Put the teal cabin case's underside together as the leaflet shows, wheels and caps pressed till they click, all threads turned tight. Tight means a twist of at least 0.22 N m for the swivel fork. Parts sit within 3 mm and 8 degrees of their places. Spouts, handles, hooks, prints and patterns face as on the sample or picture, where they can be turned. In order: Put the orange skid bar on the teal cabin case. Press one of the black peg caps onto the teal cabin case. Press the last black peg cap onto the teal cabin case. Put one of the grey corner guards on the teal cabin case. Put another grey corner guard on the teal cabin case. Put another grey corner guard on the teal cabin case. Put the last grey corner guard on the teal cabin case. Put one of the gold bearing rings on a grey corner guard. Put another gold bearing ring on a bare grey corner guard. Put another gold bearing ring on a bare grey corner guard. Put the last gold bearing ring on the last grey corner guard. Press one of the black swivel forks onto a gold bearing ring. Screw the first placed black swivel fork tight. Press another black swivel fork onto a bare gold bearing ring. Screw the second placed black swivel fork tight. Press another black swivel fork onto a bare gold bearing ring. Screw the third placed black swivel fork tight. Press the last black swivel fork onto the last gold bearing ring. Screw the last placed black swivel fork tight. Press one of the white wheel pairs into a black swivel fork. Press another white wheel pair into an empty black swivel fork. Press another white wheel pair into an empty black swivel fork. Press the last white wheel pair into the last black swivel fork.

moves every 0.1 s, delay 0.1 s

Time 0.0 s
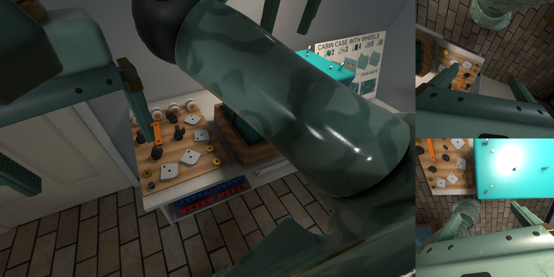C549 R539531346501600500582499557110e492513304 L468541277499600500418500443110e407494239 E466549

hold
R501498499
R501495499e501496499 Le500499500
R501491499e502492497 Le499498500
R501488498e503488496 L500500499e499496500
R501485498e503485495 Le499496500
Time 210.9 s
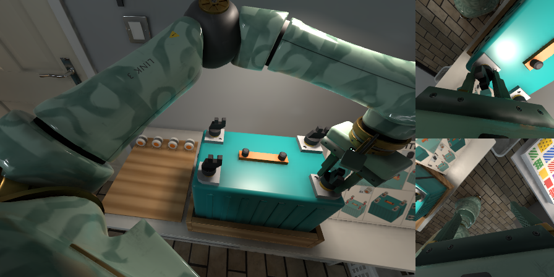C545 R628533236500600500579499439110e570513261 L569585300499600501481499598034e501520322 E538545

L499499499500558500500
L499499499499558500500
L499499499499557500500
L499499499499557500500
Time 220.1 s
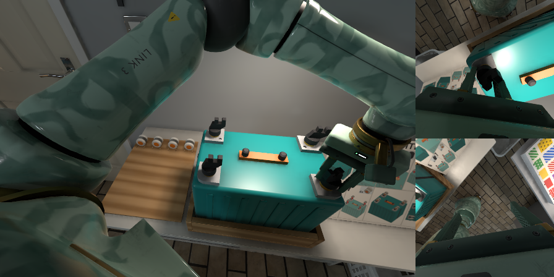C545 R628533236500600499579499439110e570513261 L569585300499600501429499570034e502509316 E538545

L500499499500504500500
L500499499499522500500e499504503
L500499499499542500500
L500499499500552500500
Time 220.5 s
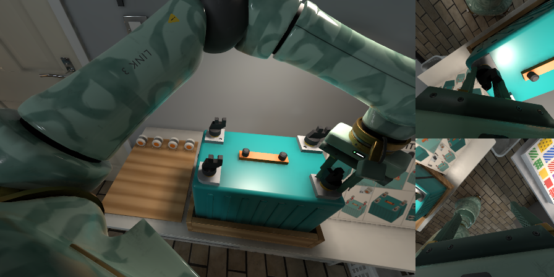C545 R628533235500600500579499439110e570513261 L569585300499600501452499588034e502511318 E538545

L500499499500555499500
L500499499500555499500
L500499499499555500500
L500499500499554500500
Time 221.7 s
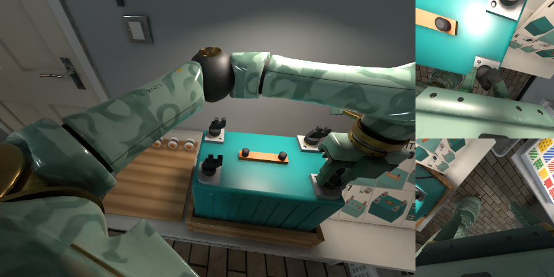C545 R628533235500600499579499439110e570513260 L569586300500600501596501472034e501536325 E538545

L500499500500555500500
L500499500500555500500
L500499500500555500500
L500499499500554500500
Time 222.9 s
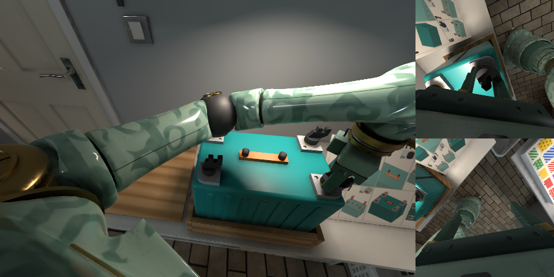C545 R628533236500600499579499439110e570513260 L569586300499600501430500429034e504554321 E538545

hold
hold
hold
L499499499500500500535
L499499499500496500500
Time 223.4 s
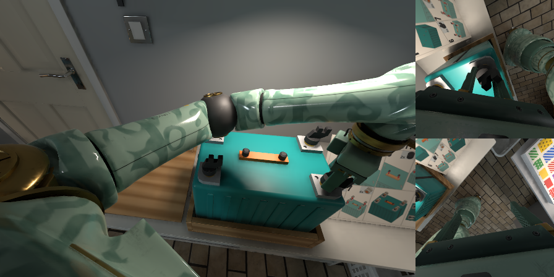C545 R628533236500600499579499439110e570513260 L569586300499600501430500429036e504554321 E538545

L499499499500478500500
L500499500500458500500
L500499500500447500500
L500499500500445500500
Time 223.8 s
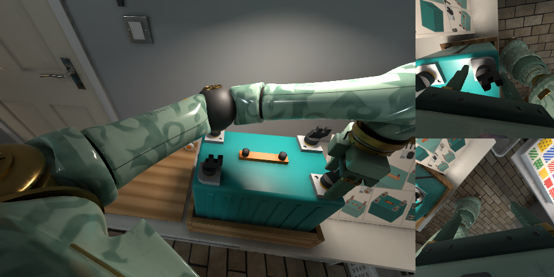C545 R628533236500600499579499439110e570513261 L569586299499600501472501404069e503548323 E538545

L499499500500445499500
L499499500500446499500
L500499499500445500500
L500499500500445500500
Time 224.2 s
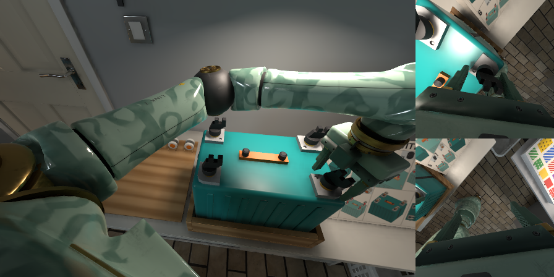C545 R628533236501600499579499439110e570513260 L569586300499600501548501413069e502540325 E538545

L500499499500446500500e498485501
L499499500500446500500
L499500500500445500500
L500500500500445500500
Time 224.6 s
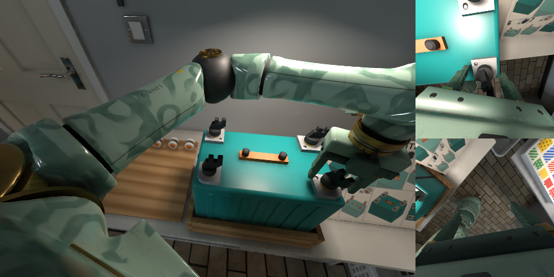C545 R628533236501600499579499439110e570513261 L569586300499600501596501473069e501533325 E538545

L500499499500446500500
L500499499500446500500
L500499499500446500500
L499499500500446500500
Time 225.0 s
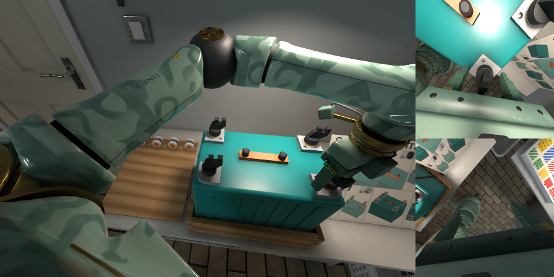C545 R628533236500600499579499439110e570513261 L569586300499600501587500549069e501525323 E538545

L499499500500445500500
L500500499500446500500
L500500499500446500500
L500499499500445500500
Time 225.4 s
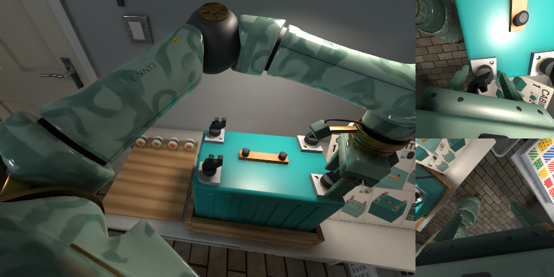C545 R628533236501600499579499439110e570513261 L569586300499600501528499596069e502517321 E538545

L499499500500445500500
L499499500500446500500e500479489
L499500500500446500500
L500499499500445500500e501488492
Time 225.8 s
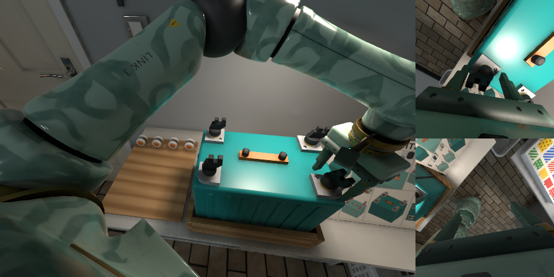C545 R628533236501600499579499439110e570513261 L569586300499600501451499587069e502509316 E538545

L500499499500446500500e500497498
L500499500500449500500e498503503
L499500500500467500500
L500500500500486500460
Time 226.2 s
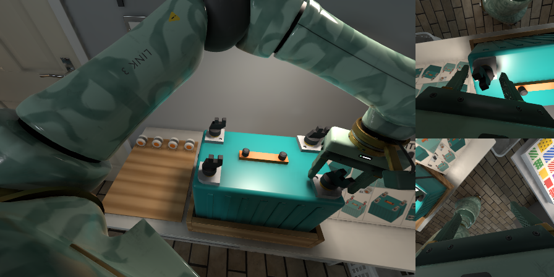C545 R628533236500600499579499439110e570513260 L569586300499600501408499538069e502509316 E538545

L500499499500498500460
L500499499500500500460
L500499499500500499490
L499499499500504499490
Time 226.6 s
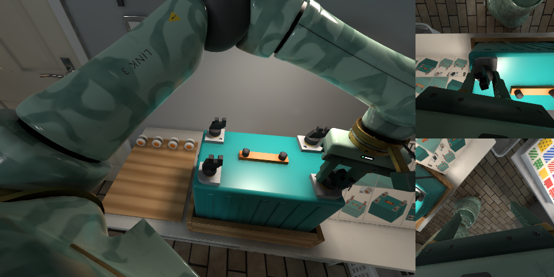C545 R628533236501600499579499439110e570513260 L569586300499600501407499536034e502509316 E538545

L499499499500523500490
L499499499500543500500
L499499499500553500500
L499499499499555500500
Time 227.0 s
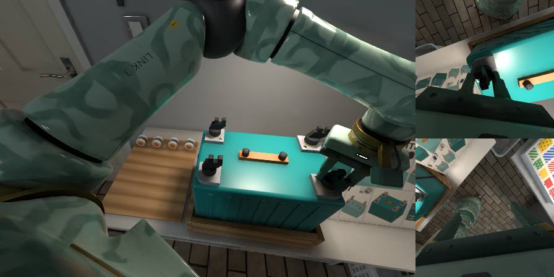C545 R628533235500600499579499439110e570513260 L569586300499600501428499570034e502512318 E538545

L499499499499556500500
L499499499499556500500
L499499499499556500500
L499499500499556500500
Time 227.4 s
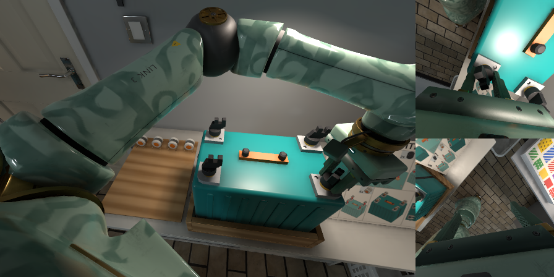C545 R628533235500600500579499439110e570513260 L569586300499600501510499599034e501523323 E538545

L499499500499556500500
L499499500499556500500
L499499500499556500500
L499499500500556500500
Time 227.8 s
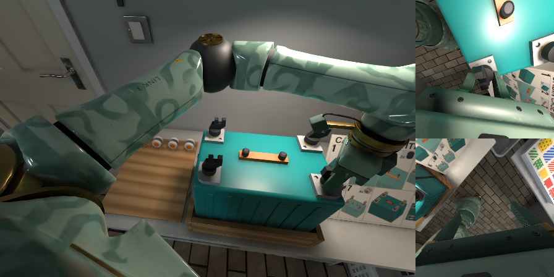C545 R628533236500600500579499439110e570513261 L569586300500600501579500561034e501531325 E538545

L499499500500555500500
L500499500500555500500
L500499500500555500500
L500499500500556500500
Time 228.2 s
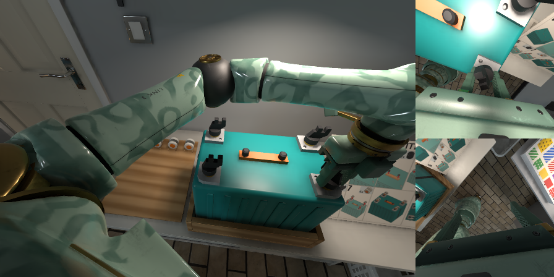C545 R628533236500600500579499439110e570513261 L569586300500600501599500486034e502539325 E538545

L499499499500556500500
L499499499500556500500
L499499499500555500500
L500499499500556500500
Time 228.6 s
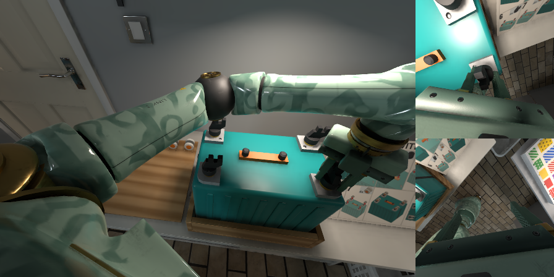C545 R628533236500600499579499439110e570513260 L569586300499600501567501426034e502545324 E538545

L500499499500556500500e504520493
L500499499500556500500e503514495
L500499499500555500500e501505498
L500499499500553500500e500500500
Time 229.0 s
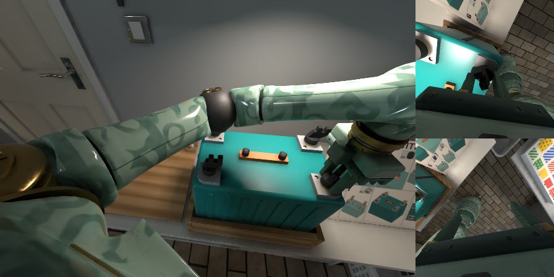C545 R628533235500600500579499439110e570513260 L569586300499600501483501401034e504552322 E538545

L500499499500546500500e500499500
L500499499500534500500
L500499499500524500500
L500499499500516500500
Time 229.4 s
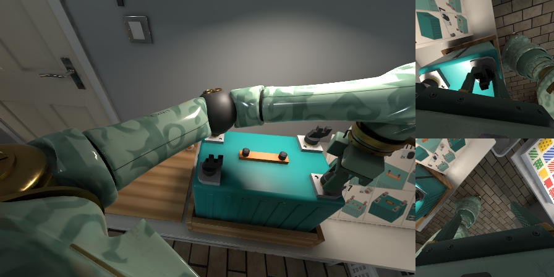C545 R628533235501600499579499439110e570513260 L569586300499600501437500423034e504552321 E538545

L500499499500509500500
hold
hold
L500499499500502499513
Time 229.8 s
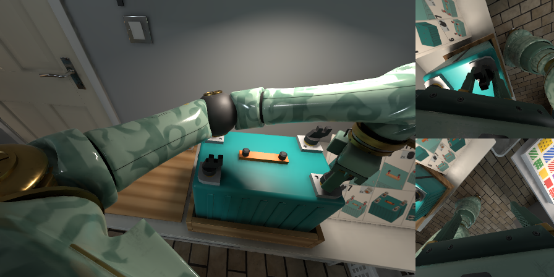C545 R628533235501600499579499439110e570513260 L569586300499600501432500427034e504553321 E538545

hold
hold
L499499500
hold
hold
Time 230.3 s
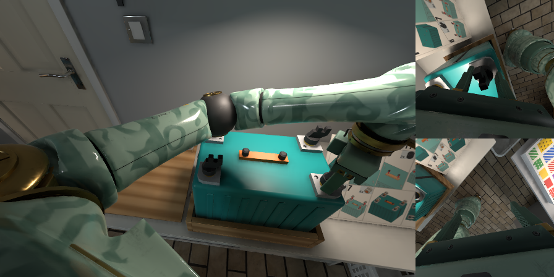C545 R628533235500600500579499439110e570513260 L569586300500600501431501428047e504553321 E538545

hold
L500492500
L500484500
L499472499
L498467500500498500500
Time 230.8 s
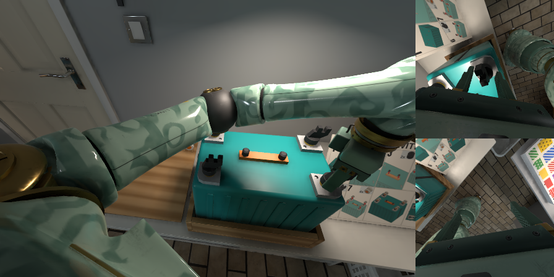C545 R628533235500600499579499439110e570513260 L569582300500600501431501428047e504548322 E538545

L494472507500492500500
L489484514500485500500
L484494520499481500500
L482498523499480500503
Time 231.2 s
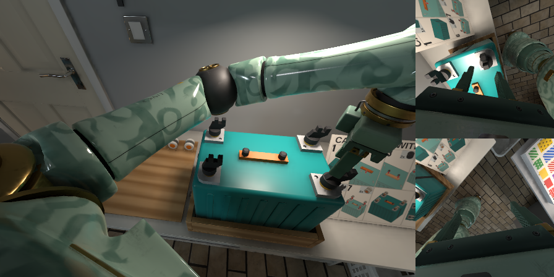C545 R628533235500600500579499439110e570513261 L566572304500600501442501419047e500539326 E538545

L481501525500480501500
L480502526500481501500
L479503526500481500500
L478504527500480500500
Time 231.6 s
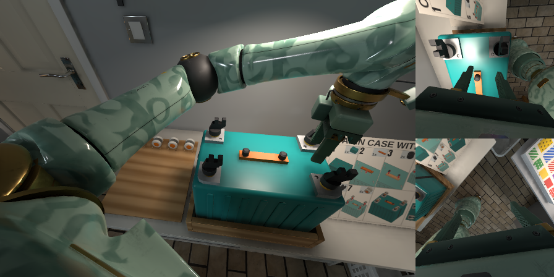C545 R628533235500600500579499439110e570513261 L558573314499600501467500406050e490538333 E538545

L478504527500480500500
L478504527500480500500
L477505527500480500500
L476506528500481501500
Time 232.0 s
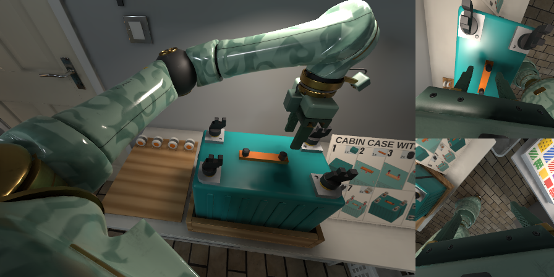C545 R628533235500600500579499439110e570513260 L549575326500600501496501400050e479538339 E538545

L476506528500481501500
L476506527500480500500
L475506527500480500500
L474507527501481500500e474506505
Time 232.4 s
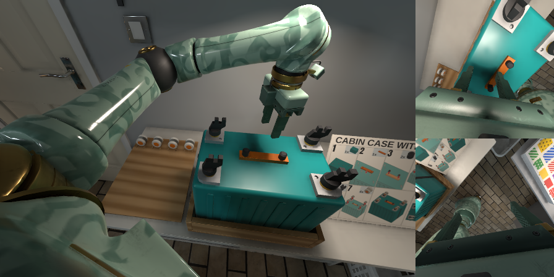C545 R628533235500600500579499439110e570513260 L539577337500600500524500403050e467538342 E538545

L474507527500481500500
L473507527500481500500
L472508527500480501500
L471508526500480501500
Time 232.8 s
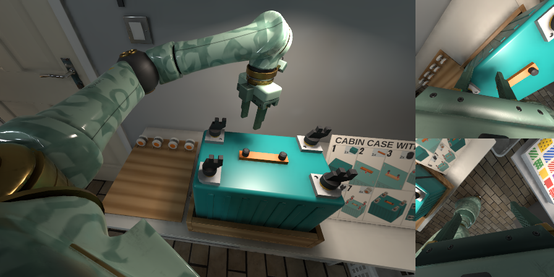C545 R629534236500600500579499439110e570514261 L528581349499600500550500414050e456541343 E538545

L471508526500480500500
L470509525501481500500
L468510524501481500500
L468510523500481500500
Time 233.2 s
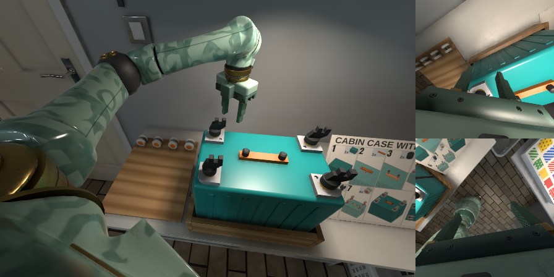C545 R629533236500600500579499439110e570514261 L516585360499600501573501431050e445542343 E538545

L467511523500480500500
L466511522500480500500
L465512519500480501500
L465513518500480501500
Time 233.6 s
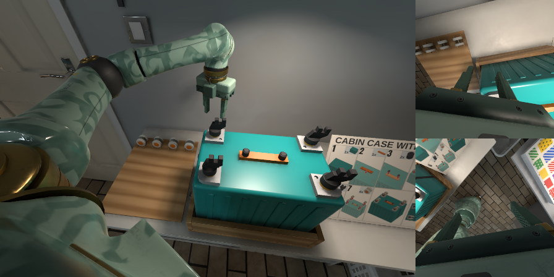C545 R629533236500600500579499439110e570514261 L502590369499600500589501455050e434544342 E538545

L465514516500481500500
L465514514501481500500
L464515512501480500500
L464516511500480500500
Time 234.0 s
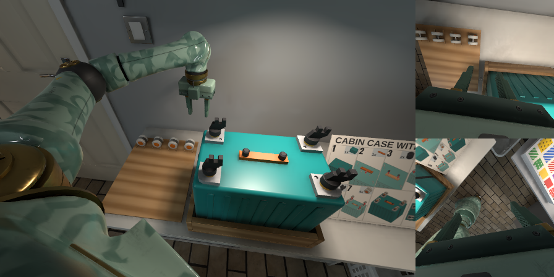C545 R629533236500600500579499439110e570514261 L489595375499600500598501478050e427545339 E538545

L464516510500480500500
L464516508500481500500
L464517507500481500500
L464517507500480500500
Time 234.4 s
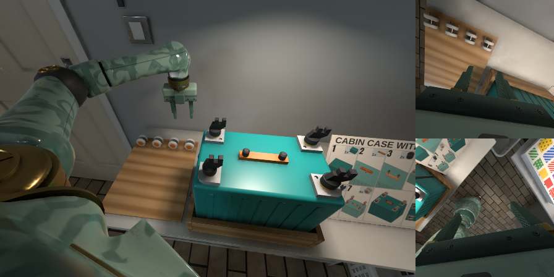C545 R629533236500600500579499439110e570514261 L474602379499600500600501507050e417546335 E538545

L465517507500480501500
L464517506500480501500
L465516507500481500500
L465516507500481500500
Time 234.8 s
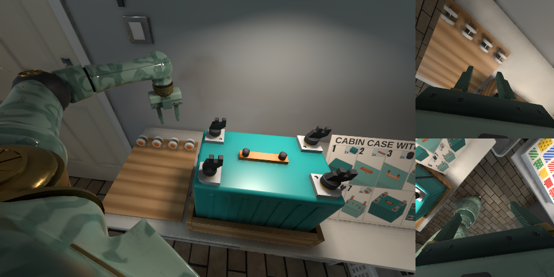C545 R629533236500600500579499439110e570514261 L457610383498600499592502538050e408547330 E538545

L465516508500481500500
L465516509501480500500
L466516510501480500500
L467515509500480500500
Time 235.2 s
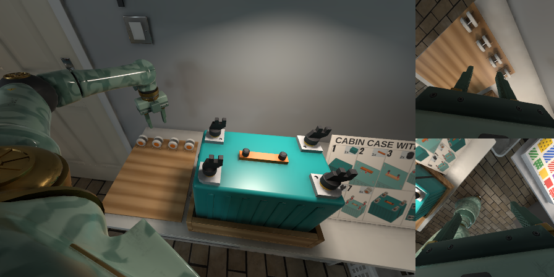C545 R629533236500600500579499439110e570514261 L444616386499600499580501560050e404547328 E538545

L468515510500480500500
L470516510500481501500
L471516509500481501500
L474516508501481500500
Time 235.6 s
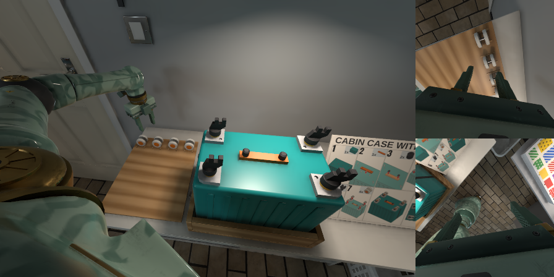C545 R629533236501600500579499439110e570514261 L429624390498600499557502582050e404548327 E538545

L477517508501480500500
L480518507500480500500
L483519506500480500500
L487519504500481501500
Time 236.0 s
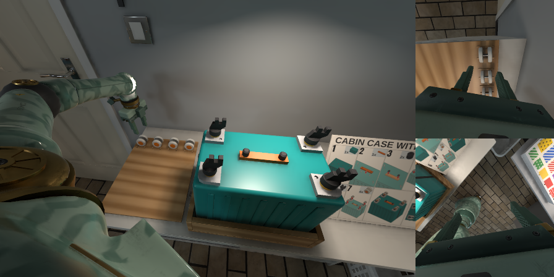C545 R629533236501600500579499439110e570514261 L420632393499600499531502595050e406552328 E538545

L492516502501485501500
L497511501501490500500
L499505500500495500500
hold
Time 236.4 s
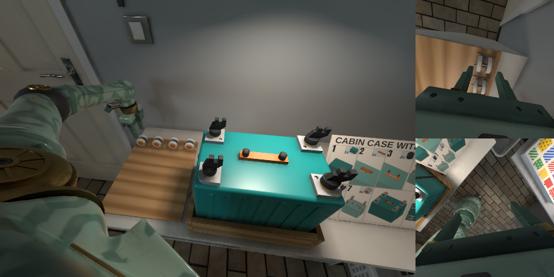C545 R629533236501600500579499439110e570514261 L417638394499600499512501599050e408554329 E538545

hold
hold
hold
L500507500
L501516500
